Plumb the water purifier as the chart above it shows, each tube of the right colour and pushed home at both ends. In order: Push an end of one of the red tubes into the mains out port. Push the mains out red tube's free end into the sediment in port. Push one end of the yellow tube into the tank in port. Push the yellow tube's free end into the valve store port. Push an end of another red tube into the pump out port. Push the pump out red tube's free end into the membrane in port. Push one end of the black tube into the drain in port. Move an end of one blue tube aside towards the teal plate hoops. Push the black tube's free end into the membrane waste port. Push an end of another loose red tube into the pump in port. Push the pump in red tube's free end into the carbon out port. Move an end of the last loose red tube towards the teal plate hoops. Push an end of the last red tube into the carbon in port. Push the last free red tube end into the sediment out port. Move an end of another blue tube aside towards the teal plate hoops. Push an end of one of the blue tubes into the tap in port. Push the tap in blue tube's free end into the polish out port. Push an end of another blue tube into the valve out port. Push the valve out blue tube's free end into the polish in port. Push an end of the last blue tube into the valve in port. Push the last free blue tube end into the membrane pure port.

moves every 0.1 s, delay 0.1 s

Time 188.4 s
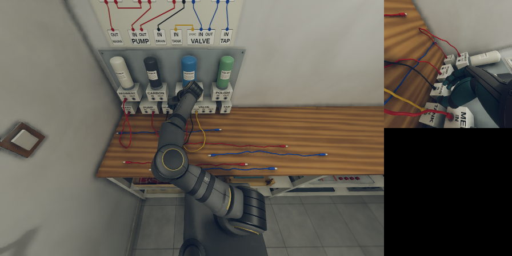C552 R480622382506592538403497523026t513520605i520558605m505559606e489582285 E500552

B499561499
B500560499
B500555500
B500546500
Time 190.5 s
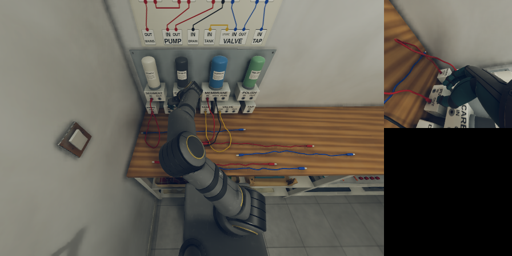C552 R480623383506592538403497523026t513520605i520558605m505559606e497567285 E500552

Re531478505
R501499500e530481506
Re529485506
R500501497499502501500e524488504
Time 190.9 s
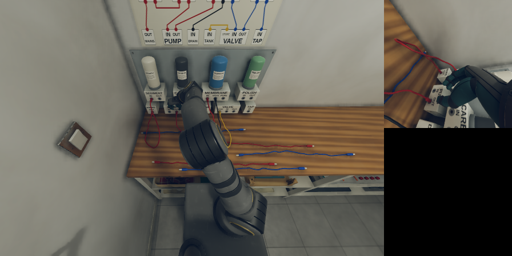C552 R480623382506592538403497523026t513520605i520558605m505559606e509558286 E500552

R499504493498505503500e516491499
R496510487496509506500
R495515482495512509500
R494518477494515511500
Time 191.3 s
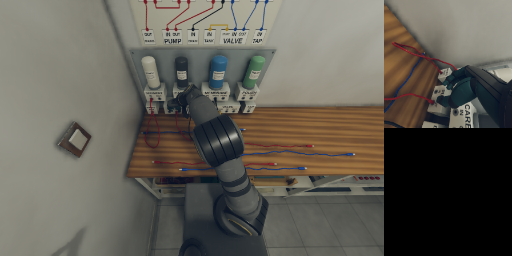C552 R478625379504594534405493531026t513520605i520558605m505559606e516554286 E500552

R494519475494516511500
R494519474493517512500
R493520474493517512500
R493520474493517512500
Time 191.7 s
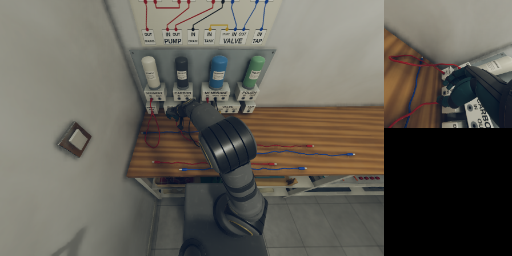C552 R476632370496596527416483551026t513520605i520558605m505559606e519551282 E500552

R494521474493517511500
R494520474493517511500
R494521474493517512500
R493521474493517512500
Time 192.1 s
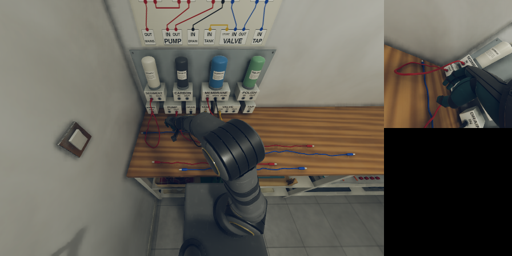C552 R472640359487597520432477570026t513520605i520558605m505559606e520550279 E500552

R494521475493518512500
R494520475493518512500e479506483
R494520475493518512500
R493520474494518512500
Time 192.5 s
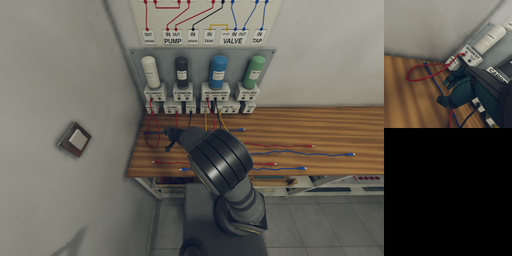C552 R470648349476596515453475585026t513520605i520558605m505559606e514551274 E500552

R494520475494518512500
R494521474494517512500
R493521473493517512500
R492522471494517512500
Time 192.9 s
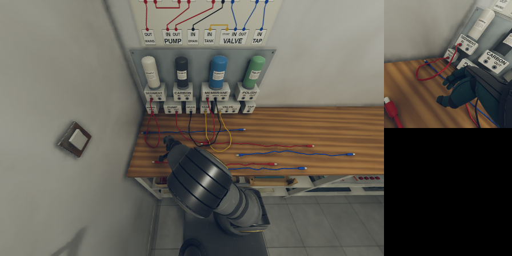C552 R466656339465593514477477595026t513520605i520558605m505559606e506555267 E500552

R492524469496517511500
R493522471498514509500e477522469
R494519475500511507500e482519474
R497512484500507505500
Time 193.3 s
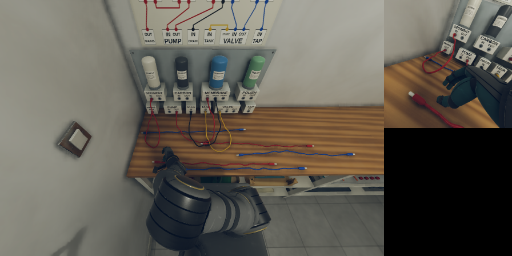C552 R463664328456588517499480598026t513520605i520558605m505559606e498561258 E500552

R499506493
hold
hold
hold
hold
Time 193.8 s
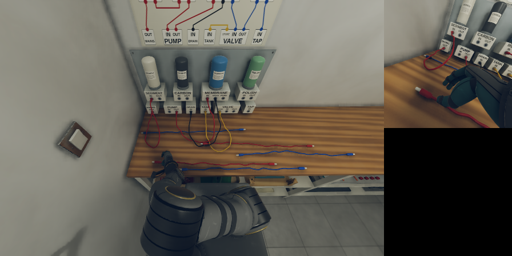C552 R462666325454587520505480598026t513520605i520558605m505559606e495564254 E500552

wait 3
R493505501t500501500m500499500
R485510501t500507498i500497499m500496498
R479515501t500502500i500498500m500498500
R479516500t500507498i499496499m500496498
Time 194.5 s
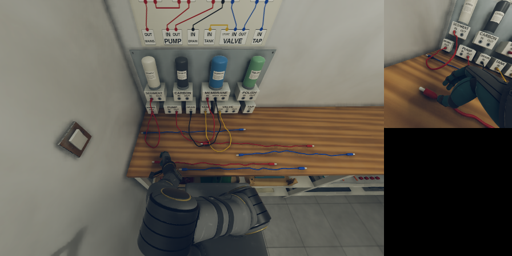C552 R458669325454587520505480598021t513523604i520557605m505556605e493566253 E500552

R486516500t501513497i499494499m500494498
R494514500t500498500i500501500m500501500
R500509500t500494502
Rt499490502m500504502
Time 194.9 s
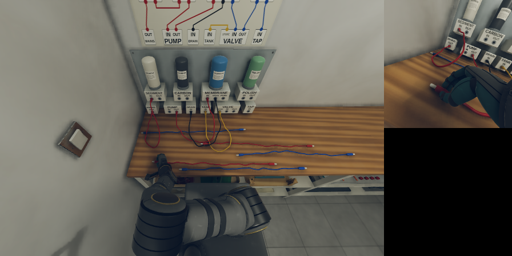C552 R454675325454587520505480598014t514528603i519554605m505555604e489573253 E500552

R500502501500500500500
Rt498491502
Rt497490502
Rt498495502i500499501m500497500
Rt499500502i500496501m500494500
Rt499500501
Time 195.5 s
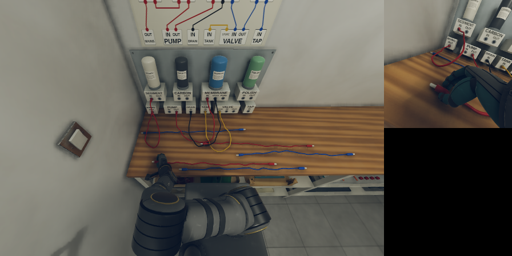C552 R453675325454586520505480598018t514527603i520557605m505557606e488573253 E500552

Rt499501501i500493500m500494500
Rt499497500i500493499m500499499
R500503501t499499500i500497499m500498499
Rt500507498i499496498m500495498
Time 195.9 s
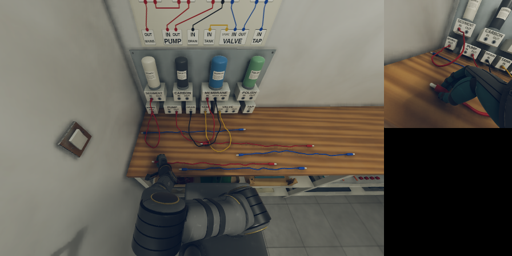C552 R453675325454586520505480598012t514528604i520552606m505552606e488573253 E500552

Rt500515495i498492497m500491496
Rt501520492i498489496m499489495
hold
Rt501518493
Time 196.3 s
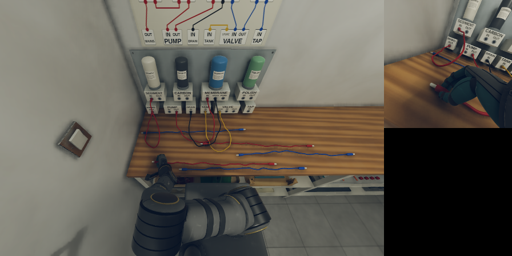C552 R453675325454586520505480598009t514530603i520551605m506552605e488573253 E500552

hold
hold
R502492503
R503481506499502500500
R508467514499507501500t501515494i499492497m500491496e519474504
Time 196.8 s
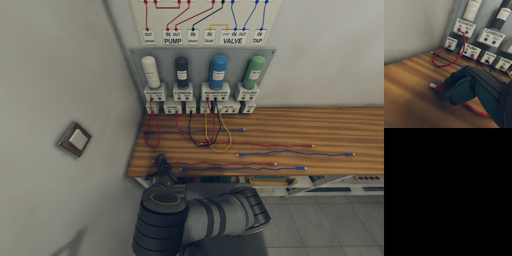C552 R454673326454586520505480598008t514530604i520550605m504551605e489573253 E500552

R514460520498512501500t500512496i499494498m500493498e525469507
R519455526497516502500e528469507
R521453528497518502500m500493497e530470507
R522452529497519502500e531473509
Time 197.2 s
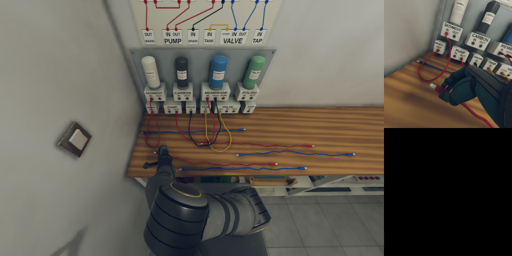C552 R459658333456586525521483596009t514529604i520550605m505551606e497562255 E500552

R521453529497520502500e533474514
R521453529497520502500t501515494i499493497m500492496e535477519
R522454529497520502500t501517493i499492497m500491496e535480521
R522456528496518502500t502519492i498491497m500490495e531485518
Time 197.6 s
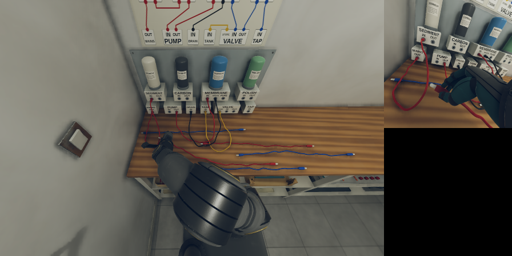C552 R466640344460586532545487589009t514529604i520550605m505551605e510552260 E500552

R520460525497516502500
R515468520497513501500
R511477514498510501500
R506487508499506500500
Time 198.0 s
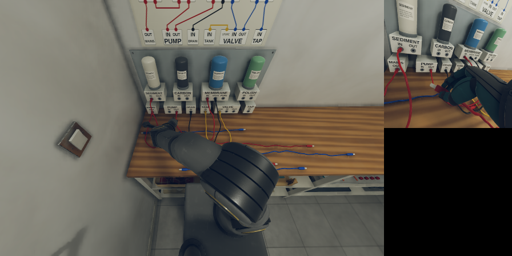C552 R473626353465587536562492578008t514530604i519550605m506551605e520548265 E500552

hold
hold
hold
Rt501514494i499493497m499492496 B500501500
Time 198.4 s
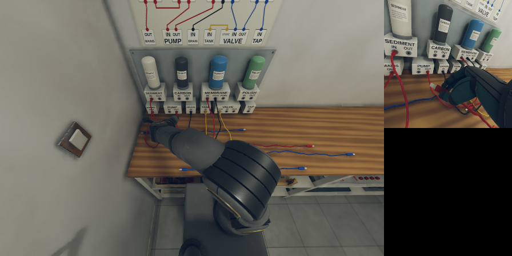C552 R474624354467587537564493576008t514530604i519550605m506551605e520547266 E500552

Rt500512496i499494498m499493497 B500509500
B500523500
B500538500
B500549500
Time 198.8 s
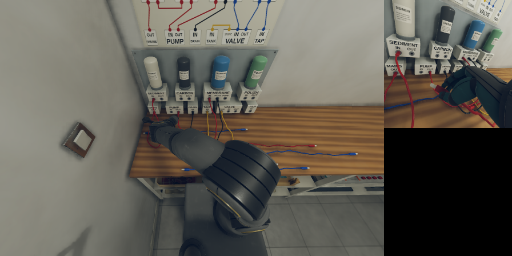C552 R473624354466587537564493576009t513529604i519550605m505551605e521547266 E500552

B499555500
B499554500
B500548500
R503499501 B500537500
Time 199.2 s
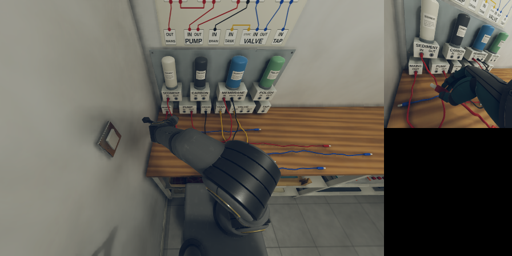C552 R474624354467587537564492576009t513529604i519550605m505551605e524547266 E500552

B500523500
hold
hold
hold
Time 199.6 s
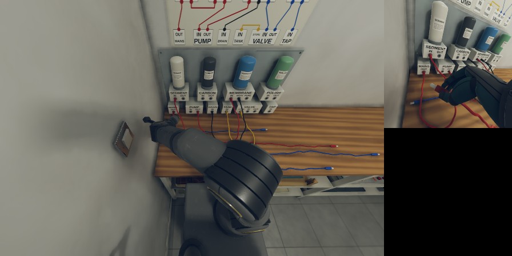C552 R474624354467587537564492576009t513529604i519550605m505551605e521547266 E500552

hold
hold
hold
hold
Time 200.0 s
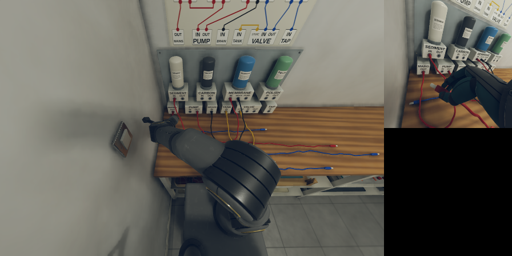C552 R474624354467587537564492576009t513529604i519550605m505551605e520547266 E500552

R506500506500504501500
R511500513499508502500
R518500521499514503500
R522500527499518503500
R525499530499520504500
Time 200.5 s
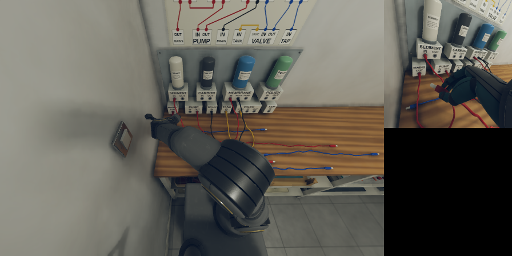C552 R477624359468586539571494570009t513529604i519550605m505551605e518548267 E500552

R526499532499521504500
R527500533499522504500
R527500533499522504500
R526500533499522505500t501514494e489514528
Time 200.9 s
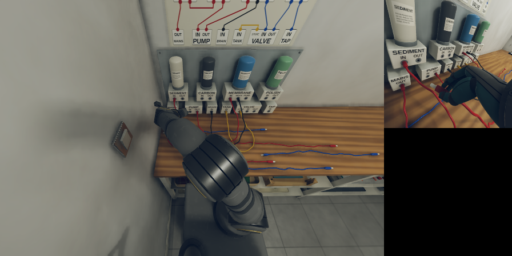C552 R486624370476585546588499548009t513529604i519550605m505551605e511552273 E500552

R527500533499522505500t501517493i499493498m500491496e495513532
R527502533499522505500t502518492i499492497m500490495e498515536
R525508533499521505500t502519492i499491497e500518538
R518525529500517505500e501521539
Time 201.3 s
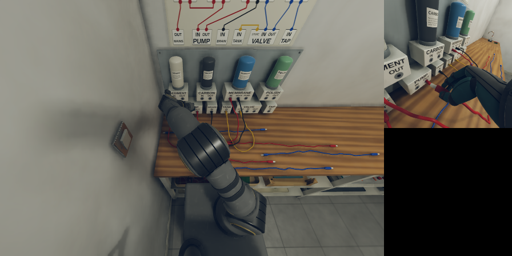C552 R496625383484585550598505521008t514530603i519551605m505551606e508557284 E500552

R511543523500512505500m500489495e503523538
R503556516500506506500e504523534
R498559512500502506500e502524529
R496555512500500505500e501525527
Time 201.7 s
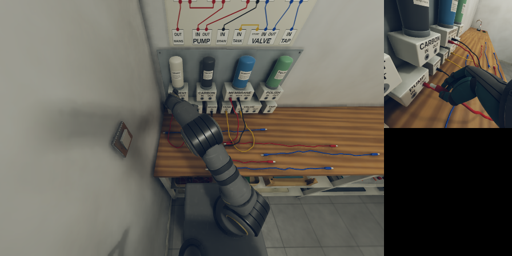C552 R501638392488584552599512503008t514530603i520550605m506551606e509566298 E500552

R496547515500500504500e500527525
R498535519e500528522
R499525522
R500516523500499501500
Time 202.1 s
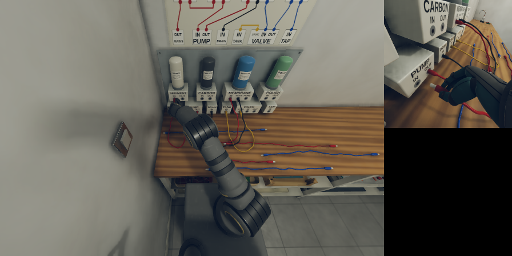C552 R499657398484584552599517503008t514530603i520550605m506551606e509576308 E500552

R501512521t500512495i499495498m499492496e506523516
R501507513e506514511
hold
R501499501
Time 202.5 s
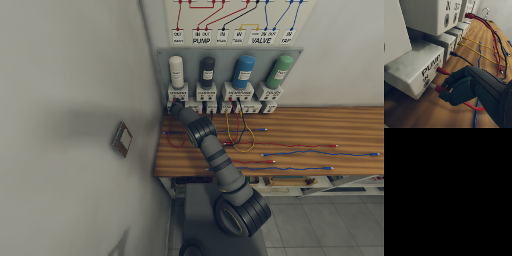C552 R499662405483584552598517503009t514530603i520550605m505551605e510585314 E500552

Ri499495499
hold
hold
R500499501499501500500
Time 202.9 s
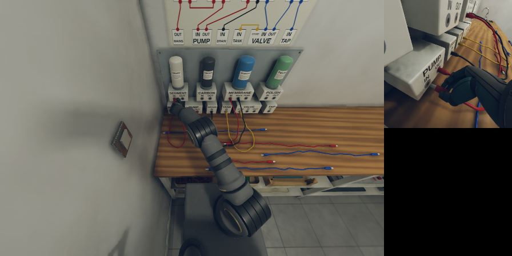C552 R499662405483584552598518504009t514530603i520551605m505551605e511585314 E500552

R500498503497501500500
R500498505
R501499506
R500500506
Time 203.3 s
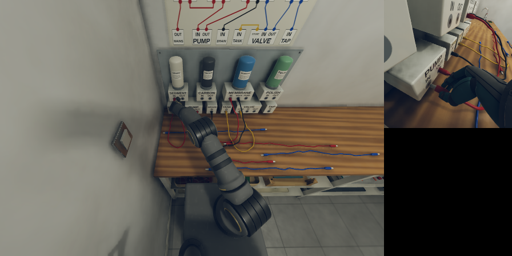C552 R499662406484585550598517502009t514530603i520551605m505551605e511587315 E500552

R500500505
hold
R501499501
hold
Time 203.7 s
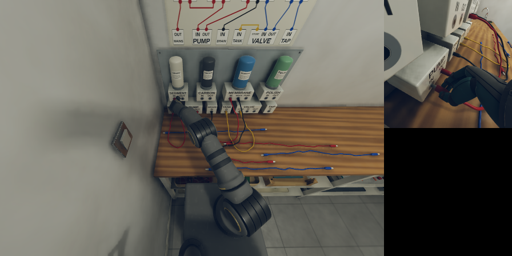C552 R498662408484585550598517502009t514530603i520551605m505551605e511589316 E500552

hold
R501499503t501516494i499493498m499491496
R500499505t501517493i499492497
R500500506t501518493m500490495
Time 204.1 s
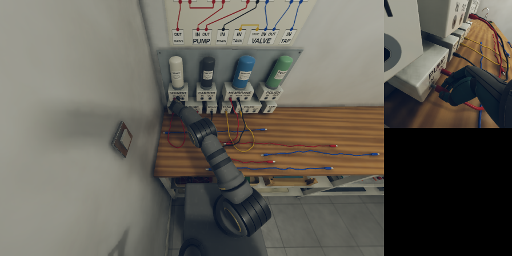C552 R498662408484585550598517502009t514530603i520551605m505551605e511589317 E500552

R500501506t502521491i498490496m500488494
R500501507t503523490i498489496m500487494
R500501507t504524488m499487493
R500501505
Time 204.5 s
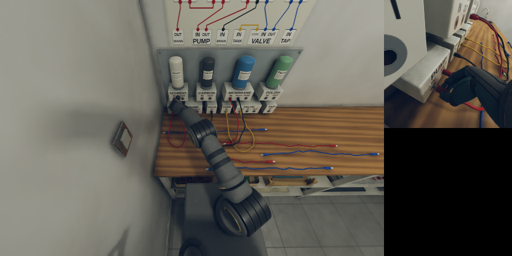C552 R498662410484585550598517502008t513530603i519550605m505551605e512592318 E500552

hold
hold
hold
R501500501t502512496i499494498m501493497
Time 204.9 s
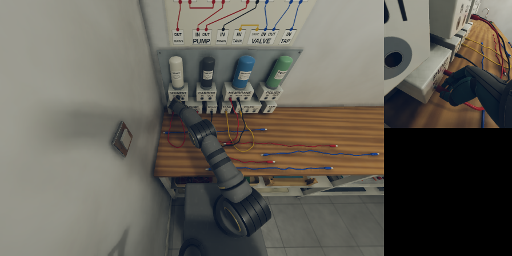C552 R498662411484585550598517502007t513531603i520550605m504551605e512593318 E500552

R501500500t500500501i500499500m500499500
R501501496501500500500t500499500i500501500m500501500
R501502491t500499500i500502500m499502500
R501503488501501500500t500499499i500502500
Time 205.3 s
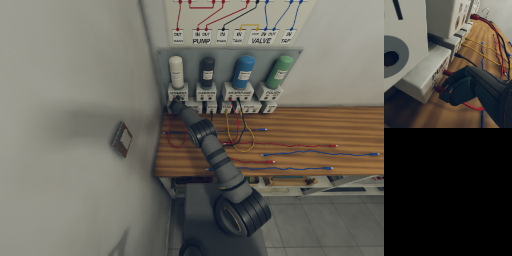C552 R498662409484585551598517502011t513529604i520552606m504553606e512591317 E500552

R501503486501501500500t500498500i500503500m500502500
R501502487502501500500t500498500i500503500m500502500
R501502488t500498500
R501501492t500498500
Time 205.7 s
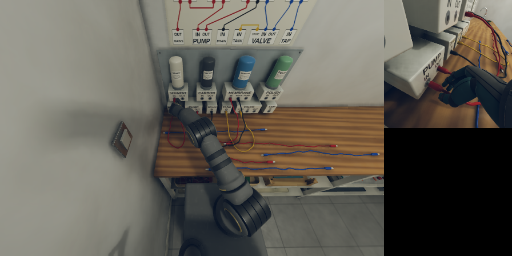C552 R498663405484584552598517502016t513527603i520555605m504555606e510586315 E500552

Rt500497501m501501500
hold
Rt500498501
hold
Rt500499500m501500500
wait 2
R501500499
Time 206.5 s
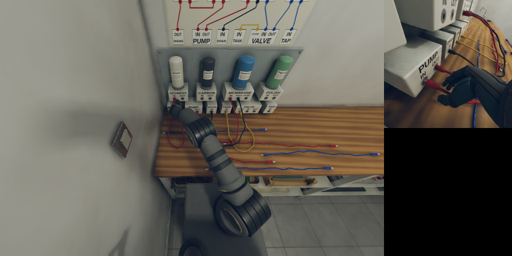C552 R498664403485584553598517502021t513523604i520556605m506556606e510585314 E500552

hold
hold
R501499500
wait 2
Rt500505500i500494500m500494500
hold
Ri500494500m500494500
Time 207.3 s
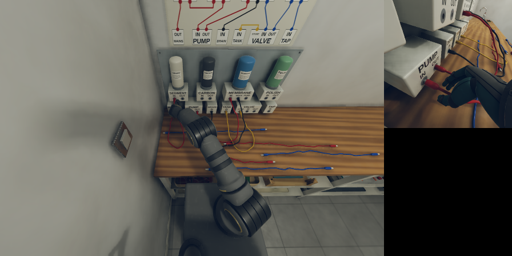C552 R498664403485584553598517502019t513523604i520555606m506555606e510584314 E500552

Rt500504500i500495500m500495500
Rt500504500
Rt500501500i500498499m500498499
Rt501509497i499494498m499494497
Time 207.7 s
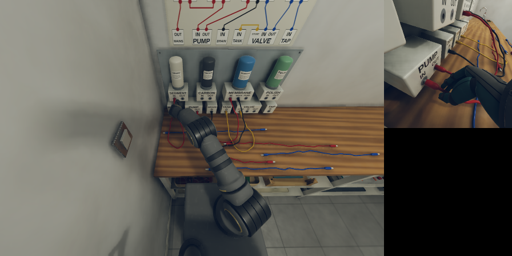C552 R498664403485584553598517502007t513529604i520548606m506548606e510584314 E500552

Rt500502500i500499500m500499500
R501499501t500505499i500497499m500497499
R501499504t501513495i499493497m500494497
R500499507t502520492i498489496m499490495
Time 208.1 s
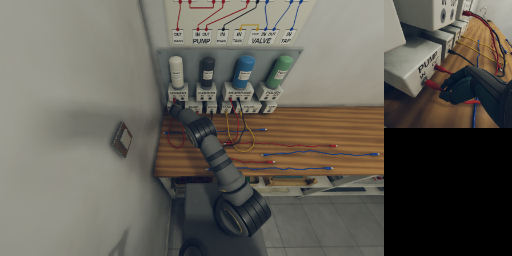C552 R498664403485584553598517502004t513530604i520547606m505547605e510584314 E500552

R500499509t502516494i498491497m499492496
R500499511t501515495
R500500512t501514495i498493497m499493497
R499500513t501512496m500494498
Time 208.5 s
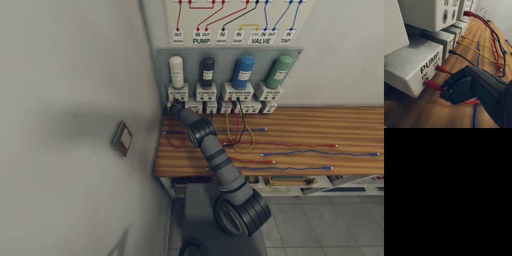C552 R498663405485584552599517501003t513531604i520547605m505546605e510587315 E500552

R499500514t502511497i499494498m500495498
R500500514i500493498
hold
hold
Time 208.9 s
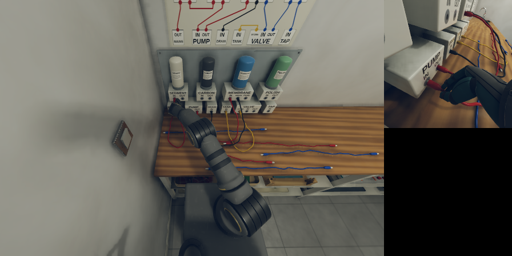C552 R498664406485584552599517501003t512531604i518548606m505545605e510589317 E500552

Rt502510497i500494498m500496498
Rt502508497
Rt501507498i500495499m500497499
R500499514
R500499515t502511497i500494498m499495498
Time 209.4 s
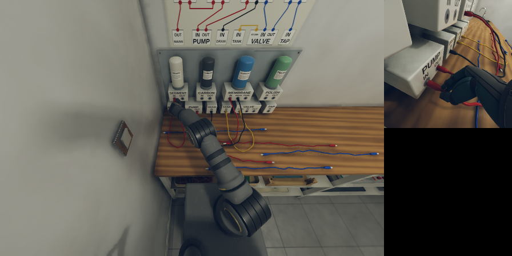C552 R498664407485584552599517500003t512530604i518546605m506545605e510589317 E500552

R500499516t503513496i500494498
Rt502512497i501495498
Rt502510497m500496498
hold
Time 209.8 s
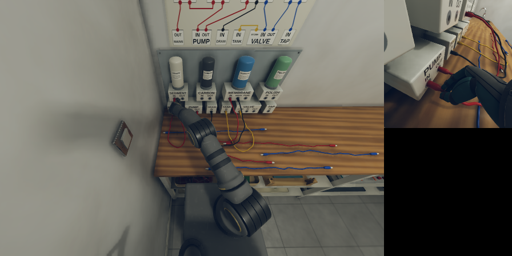C552 R498663408485584552599517500003t511530604i518546605m505546605e511590318 E500552

hold
R500500505t502507498i500497499m500497498
R501500499t502500499i501503500m500504499
R501500498t501493500i501510500m500510500
R501499499t501489500i501511500m500512500
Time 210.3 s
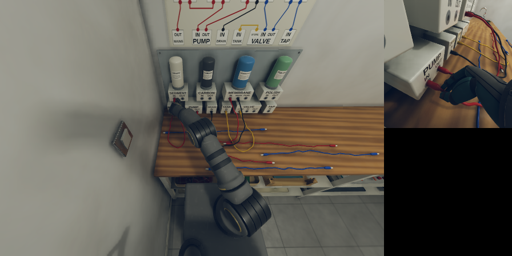C552 R498663406485584552599517501004t511531604i519547605m505546605e511588316 E500552

R502491497t501490501i501511500
R504480493i501505500e500482491
R508469486498497499500i500502500
R511462479496494498500
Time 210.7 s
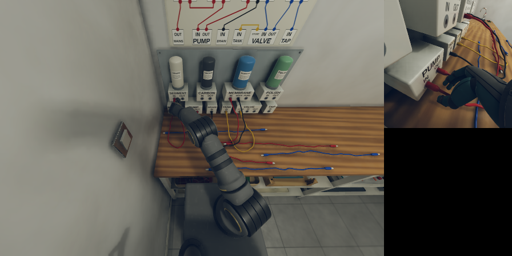C552 R499660404485584553598517502026t513520604i520559605m505558605e511584314 E500552

R516457473494490497500
R519457469493488496500t500501500
R520459469492487496500
R518464471492488496500
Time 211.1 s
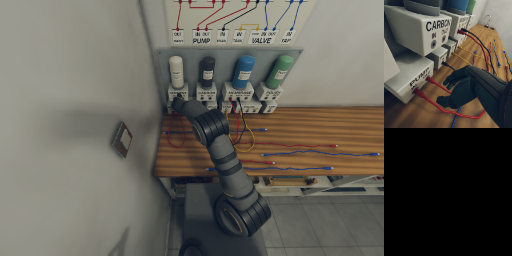C552 R504646395482587546598514511027t513519605i520559605m505558605e516567305 E500552

R515471478493490497500
R511479484495493498500
R506488491
R503495496499499499500
